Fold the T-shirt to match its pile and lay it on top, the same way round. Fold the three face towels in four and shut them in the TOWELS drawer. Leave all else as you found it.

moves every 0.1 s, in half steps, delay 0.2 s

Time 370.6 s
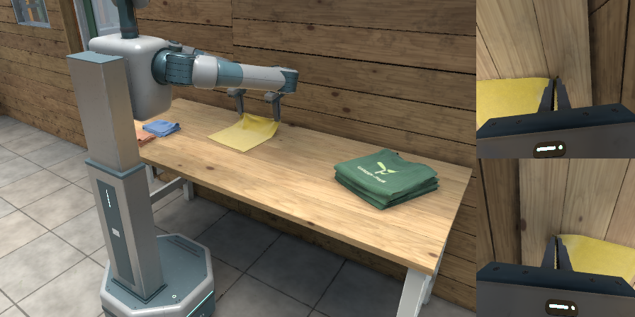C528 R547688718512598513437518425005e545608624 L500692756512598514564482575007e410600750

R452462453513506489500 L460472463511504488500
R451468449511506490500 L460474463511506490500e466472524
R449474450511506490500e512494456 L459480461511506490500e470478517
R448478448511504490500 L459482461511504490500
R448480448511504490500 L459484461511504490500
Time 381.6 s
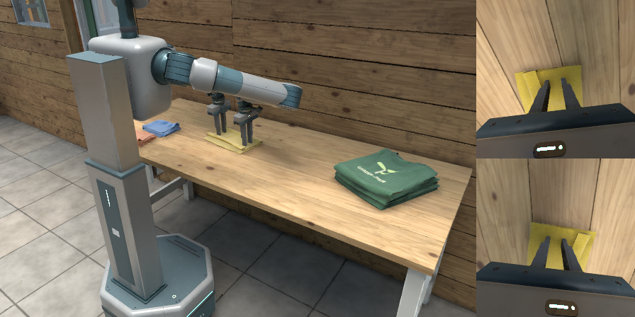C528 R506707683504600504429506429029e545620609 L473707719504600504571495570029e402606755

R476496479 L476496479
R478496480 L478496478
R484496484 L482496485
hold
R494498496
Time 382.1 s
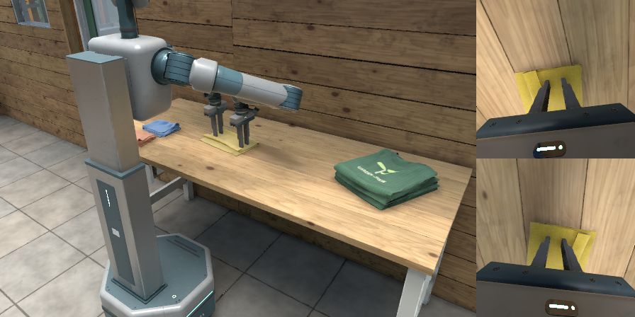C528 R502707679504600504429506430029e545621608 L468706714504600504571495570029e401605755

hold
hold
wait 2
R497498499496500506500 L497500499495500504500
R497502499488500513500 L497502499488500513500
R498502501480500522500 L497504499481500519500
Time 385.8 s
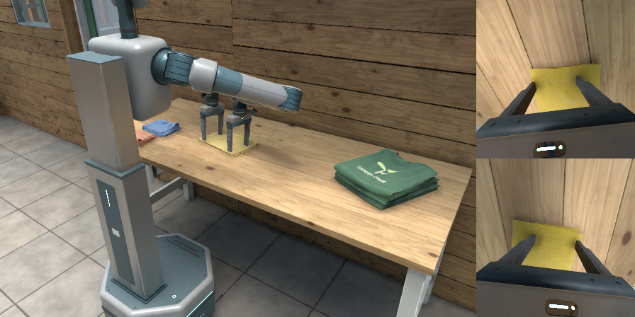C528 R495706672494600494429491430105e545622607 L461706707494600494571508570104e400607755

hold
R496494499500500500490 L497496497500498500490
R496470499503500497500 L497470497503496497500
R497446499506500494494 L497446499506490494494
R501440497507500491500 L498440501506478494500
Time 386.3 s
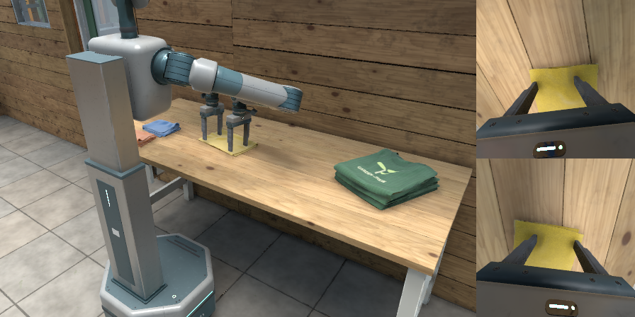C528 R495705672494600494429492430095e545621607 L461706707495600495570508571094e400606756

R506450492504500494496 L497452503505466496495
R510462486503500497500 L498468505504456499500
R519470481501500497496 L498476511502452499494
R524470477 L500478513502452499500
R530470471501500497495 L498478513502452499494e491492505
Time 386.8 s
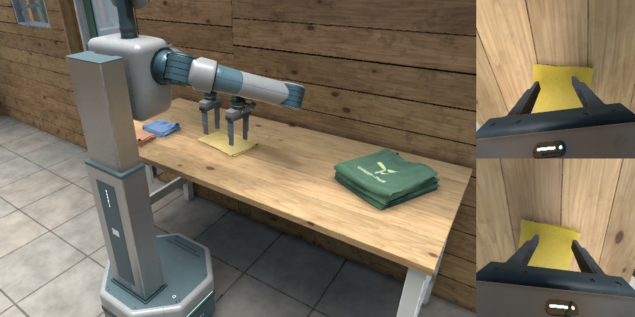C528 R496696670498600498429497429082e547617604 L461697708498600498553503585077e398602757

R532468465 L496480514502452499500e493490505
R534470463501500497496 L497480516502452499494
R534470463 L497484516502450499500
R534472463501500497495 L497486516502450499496
R534472463 L498492513502452499500
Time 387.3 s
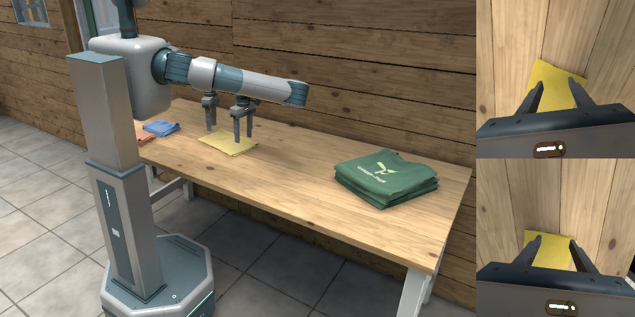C528 R503690664499600499429499429073e549611594 L461693711499600499522502598065e395600759

R532472464502500499497 L497494510499452498500
R531472462 L496500508497452499500
R528472459500500500496 L496504506495452498496
R527474455 L496508506495452498500
R527474450499500498496 L498510505493452498500
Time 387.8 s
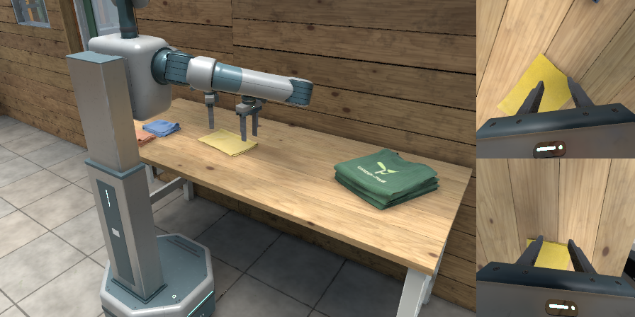C528 R510685656500600500429500429061e550606582 L461692713500600498489502599057e393602760

R527474448 L497514503493452498500e480520505
R525474449500500500497 L497514503492452496496e479518505
R522476452 L496516501494452496500
R520480455498500501496 L496516501494452496500
R516482461 L498518501493452498500
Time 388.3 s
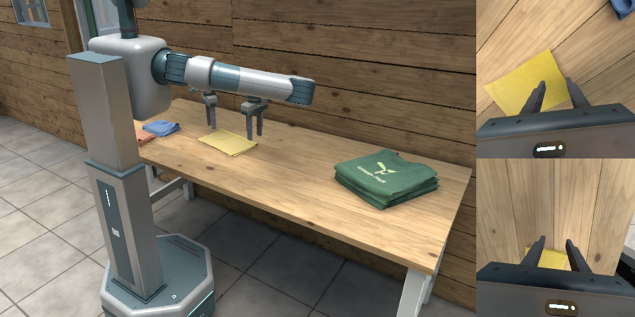C528 R516681647500600500429500429054e549601570 L461695714503600494457507590053e388606761

R515486463 L500522500493456498500
R515486457 L500544500495468498500
R517486452 L499564498497482499497
R513488459 L497556499
L497534499
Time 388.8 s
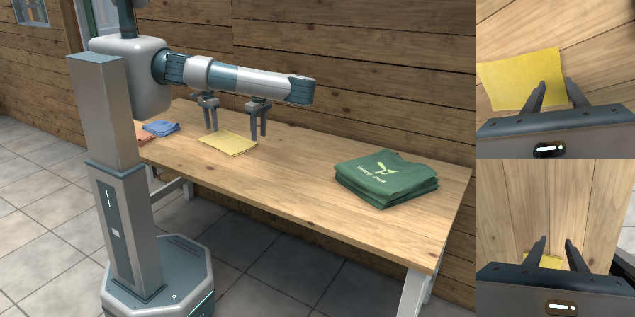C528 R519678638500600499429499429050e547597559 L461702714507599491435511575050e385613760

hold
hold
L498500501
hold
hold
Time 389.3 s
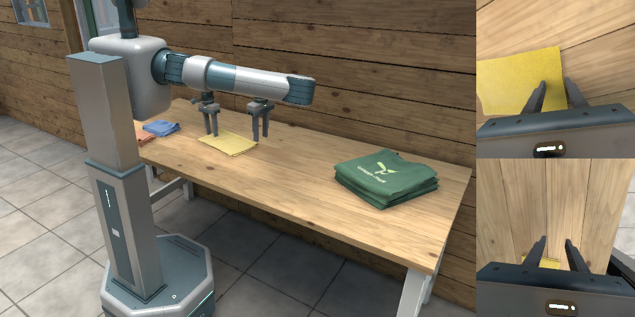C528 R521677635500600499429499429050e546596556 L461707714507599491434511574050e385616759

hold
L497500499
L497502499501500497500
L497504499
L497506499
L497506499
L497506499
L499508498
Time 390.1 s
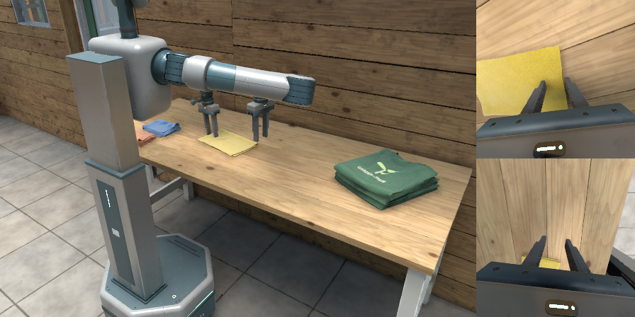C528 R521677635500600499429499429050e546596556 L461708714508599492434511574050e385617759

hold
L497506499
hold
L499504498500500500494
L501504497499500498500
L502504495497500499495
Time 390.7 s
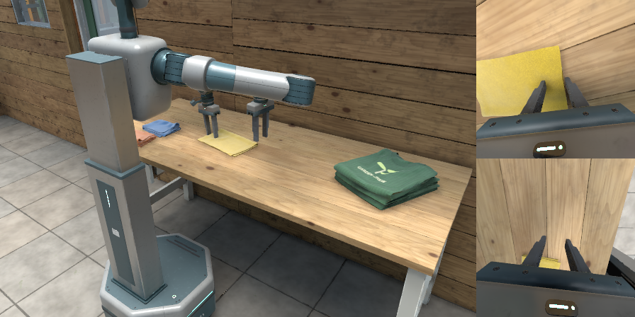C528 R521677635500600499429499429050e546596556 L461708714507599492434511574050e385617759

L502504493497500497500
L502502493497500497495
L503502490496500495500
L504502492496500495495
L505504490496500495500
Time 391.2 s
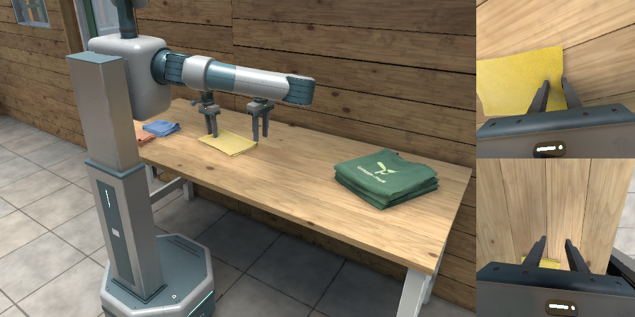C528 R521677635500600499429499429050e546596556 L462708713509599491434513574034e385618759

L504504492494500496495
L504504492494500496500
L502502493494500494494
L503502490494500494500
L503502490494500494494
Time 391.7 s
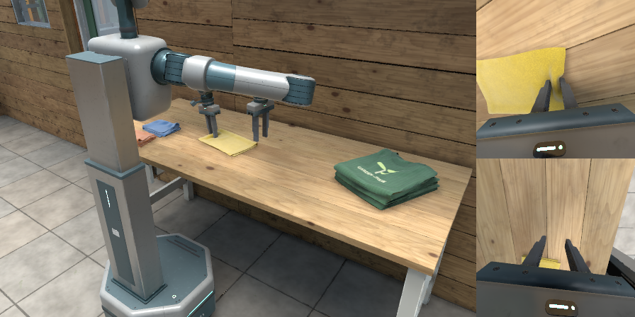C528 R520677635500600499429499429050e546596556 L463708712512599487435517574020e383619759

L505502490494500494500
L506502492494500496493
L505502490
L504502492497500499493
hold
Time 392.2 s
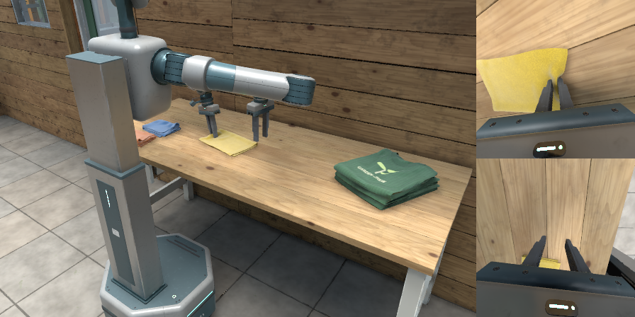C528 R521677635500600499429499429050e546596556 L464708711515598484435522573014e381620759

L501502496499500498494
L499504496499500498494
L499504496500500500495
hold
hold
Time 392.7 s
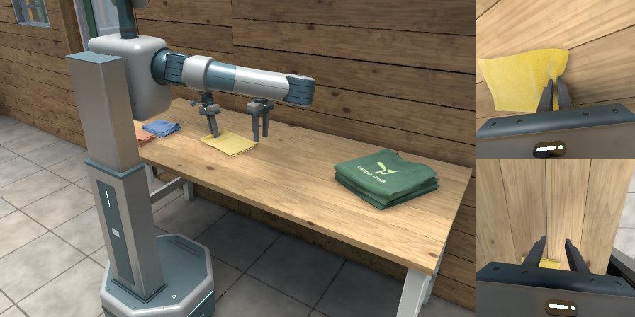C528 R521677635500600499429499429050e546596556 L465708710515597483436523573011e382620759

hold
hold
hold
L491484503502494499500
L480464509504488501500
L461458516505482502500
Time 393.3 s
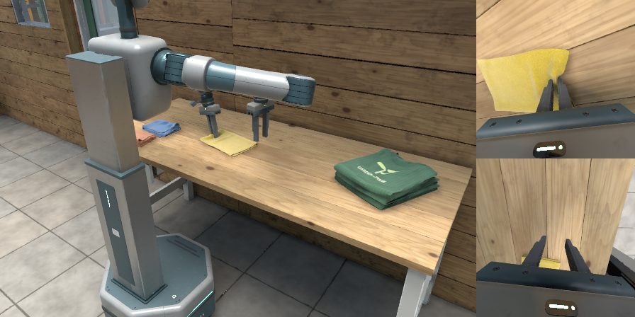C528 R521677635500600499429499429050e546596556 L465708710515598483435522573011e382620759

L443460520506478504500
L430472524506476506500
L422480525506478506500
L420490526505480507500e445484517
L419496528505482507500
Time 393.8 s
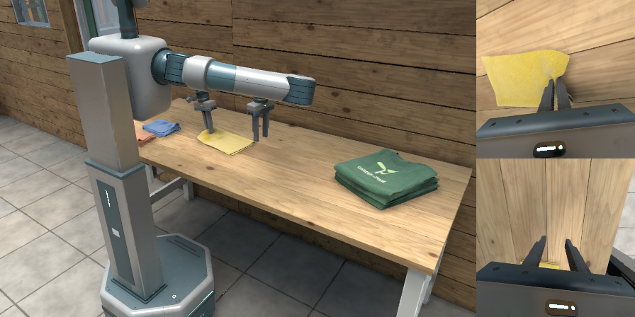C528 R521677635500600499429499429050e546596556 L456702714514598489426518565008e374616763

L421504529503484508500
L421510529503484508500
L422516531503486508500
L426518530505488507500
L447516523
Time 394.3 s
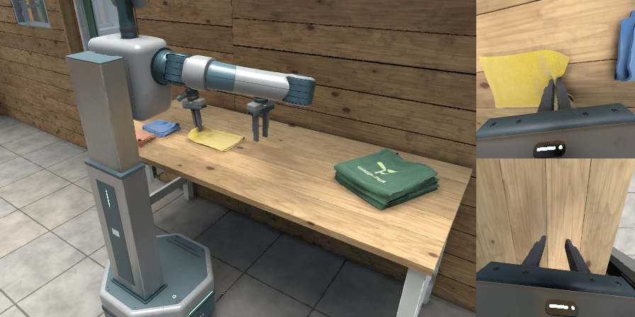C528 R521677635500600499429499429050e546596556 L441702719511599493418513556008e361615765

L468508511501494504500
hold
L494500502501498502500
hold
hold
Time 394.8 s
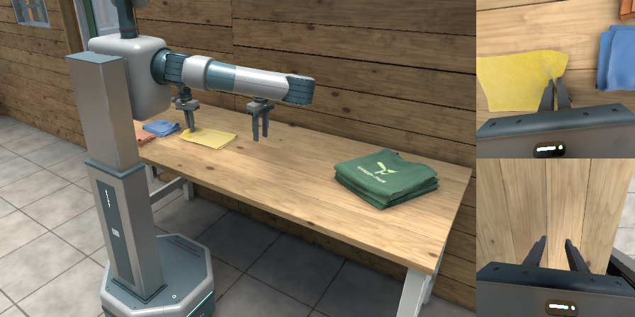C528 R521677635500600499429499429050e546596556 L433704723508600495415510552007e355615766

L503478497505502509500
L508456493510504516500
L518440485514506521500e594454501
L523438481515504524500e608456494
L530440477514502523500e614456488
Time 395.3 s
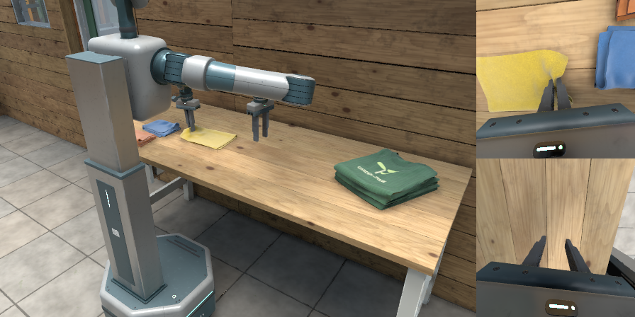C528 R520677635500600499429499429050e546596556 L434701722504600498416504554007e362612766

L535446473514500523500
L542452468514500521500
L545460465514500521500
L549466464513502519500
L551472463512500517500
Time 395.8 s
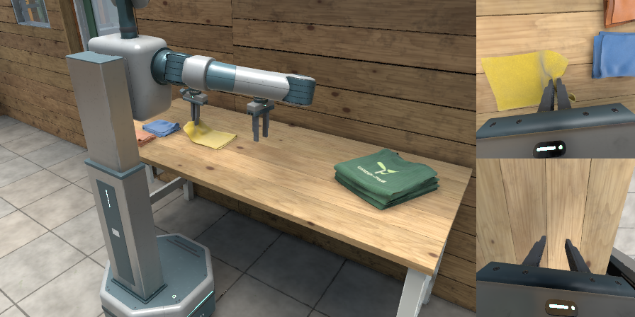C528 R521677635500600499429499429050e546596556 L441690718489599507417487554007e385605762

L555478462512500517500
L555482462512500517500
L556490459512500517500
L556496459512502517500
L554504460512500517500
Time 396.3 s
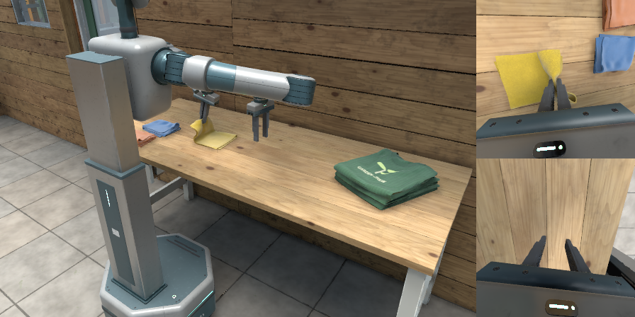C528 R521677635500600499429499429050e546596556 L452685710477596515420472553007e406603753

L554508460512500517500e594504423
L553514463512500517500e593494419
L553518463512502517500e598486409
L550526466515502518500e588498406
L548532467515500518500e579512403
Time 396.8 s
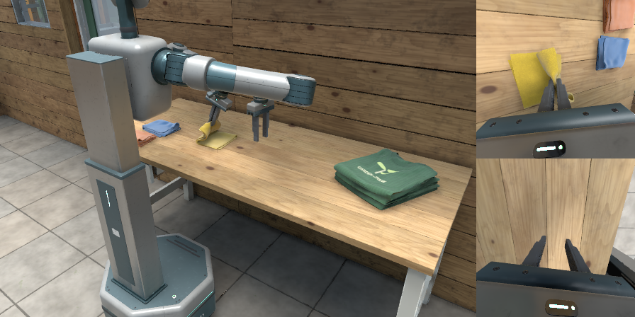C528 R521677635500600499429499429050e546596556 L463687703465591523424459550007e425603738

L541540471515500518500
L534548476515500520500
L525556481516500522500
L518556485516500522500
L509540490
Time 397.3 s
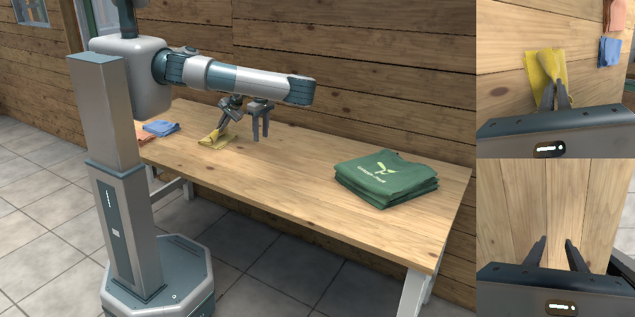C528 R521677635500600499429499429050e547596556 L472695697453583531431444546007e439608718

L502522495507502508500
hold
hold
hold
hold
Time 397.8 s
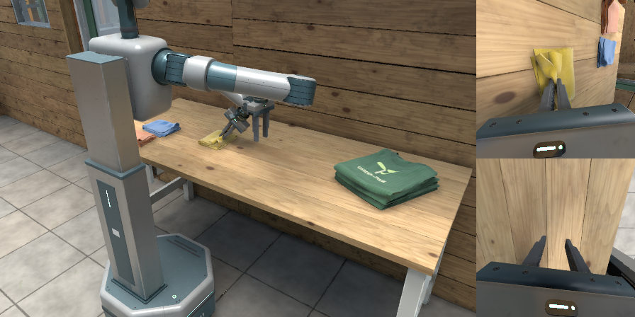C528 R521677635500600499429499429050e547596556 L474701695446576536436435542007e443614709

hold
hold
L497496499499500498505
L497496499499500498510
L499496498
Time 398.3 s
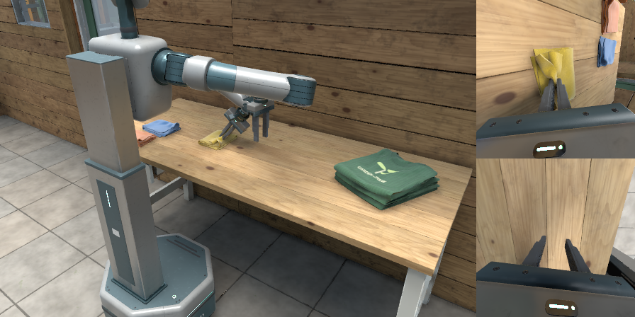C528 R521677635500600499429499429050e547596556 L474702695446576536436435542012e443614709

L499496498499500498508
L499496498497500497500
L499494498
hold
hold
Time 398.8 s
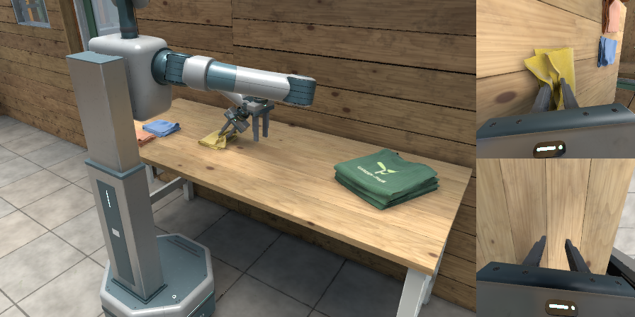C528 R521677635500600499429499429050e547596556 L475701695447577535435437543025e442613710

hold
hold
L508502493494498489500
L519506487486498479503
L530506481481498470500
L533506478478500467500
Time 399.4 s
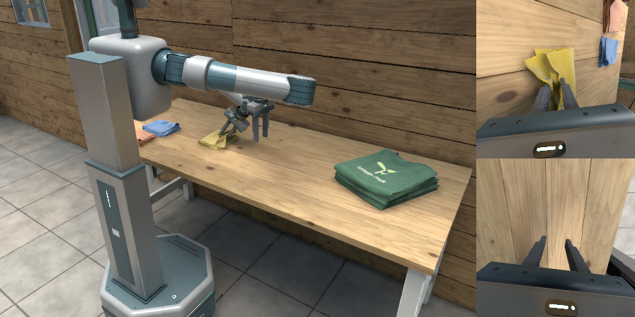C528 R521677635500600499429499429050e547596556 L476701694450580533434440544025e441613712

L538504474477500465500e477488544
L539502472477500465500
L542498468477500465500
L542492469478500467503
L537480472481500469500
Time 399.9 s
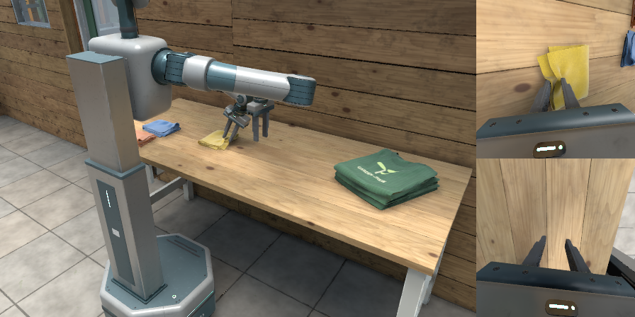C528 R521677635500600499429499429050e547596556 L483702690469593521423462551028e437611721

L528466478481500471500
L513456483483500476500
L502448487486500479500
L490446489488500485500
L484446491491500486503e475470538
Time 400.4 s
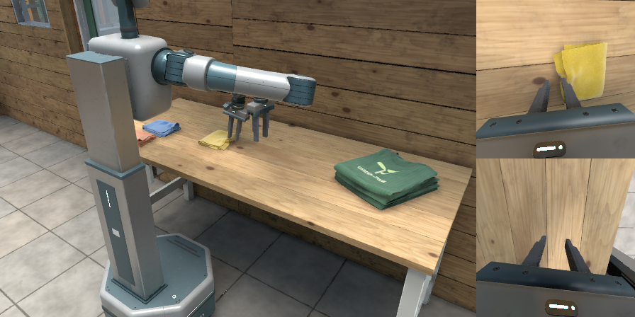C528 R521677635500600499429499429050e546596556 L489698685488599509417485554031e431608729

L480446492492500490500
L480448492492500490500
L483462495
hold
hold
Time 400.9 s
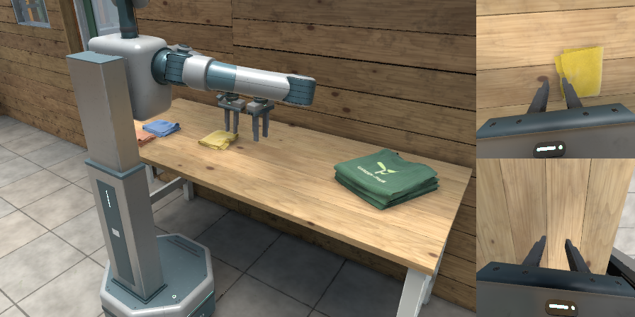C528 R521677635500600499429499429050e546596556 L487687683497600503417495555034e426603737

hold
hold
L497498499
B494502500
B485504500
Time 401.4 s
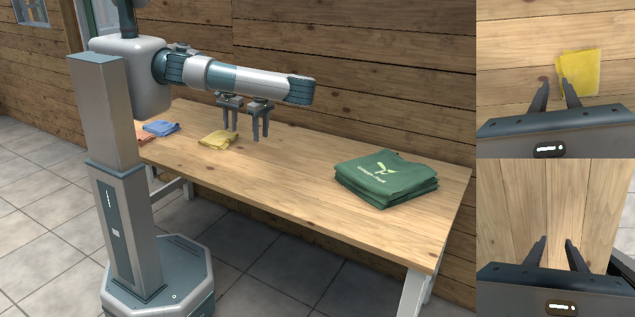C528 R521677635500600499429499429050e546596556 L486686683497600502416497555034e425602737

B473507500
B463510499
B454513499
B447515499
B441516499
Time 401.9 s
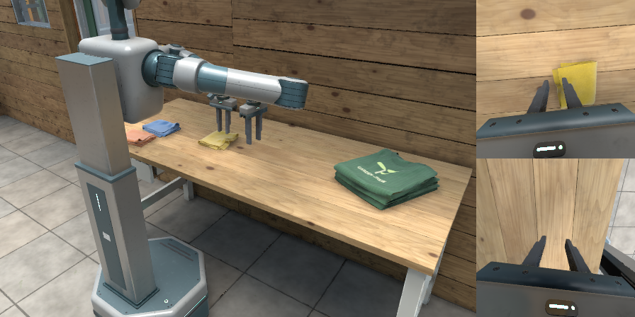C528 R508677625500600499429499429050e534596546 L473686673497600502417497555034e413602728

B437517499
L497498499 B436518499
B436518499
B439517499
B443515499
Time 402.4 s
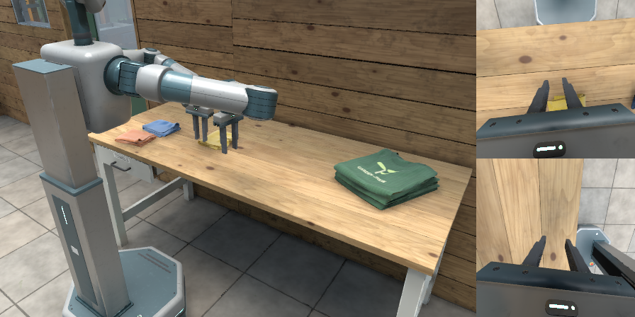C528 R480677604500600499429499430050e506596525 L446685652497600502417497555034e386602706

B449514499
B457512500
B467509500
B477506500
B488503500
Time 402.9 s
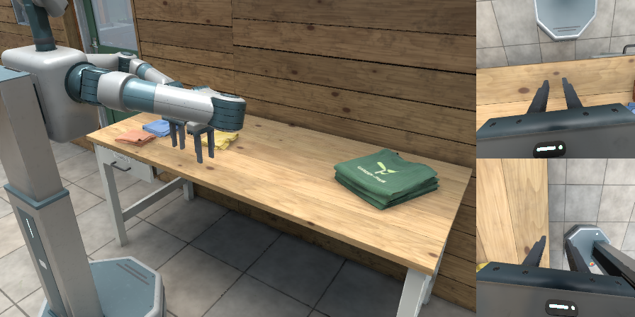C528 R459677587500600500429500430050e485596509 L425685635497600502417497556034e365602690

hold
hold
hold
hold
hold
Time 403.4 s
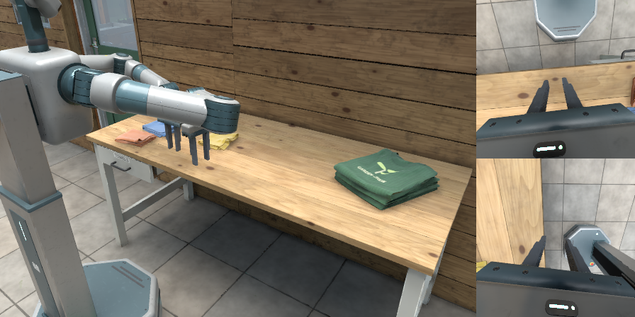C528 R458677586499600499429499430050e483596507 L423686634497600502417496555034e363602688

hold
hold
hold
L467500503506514498500
L436500506509528497500
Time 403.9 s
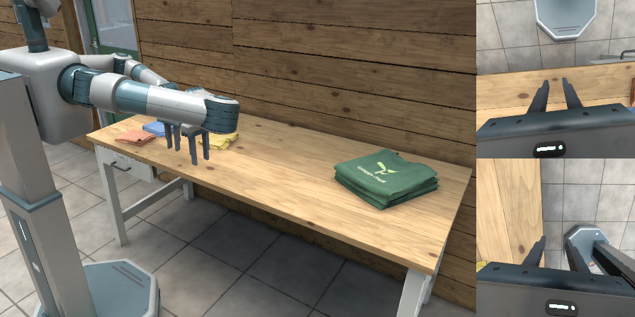C528 R457677586500600499429499430050e482596506 L423686634497600502417497555034e363602688

L410500509515540495500
L402502509515546495500
L399506515515548495500
L402508516516548497500e468484530
L401510520518546496500e468482530
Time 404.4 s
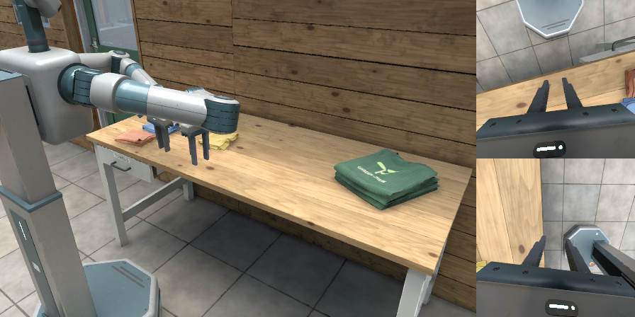C528 R457677586500600499429499430050e483596506 L408686636502599511433494574034e357600694

L402512522518546496500e466484531
L401514525518546496500e466488529
L402514528516546497500e462488530
L403516532516546497500
L405518536516546497500
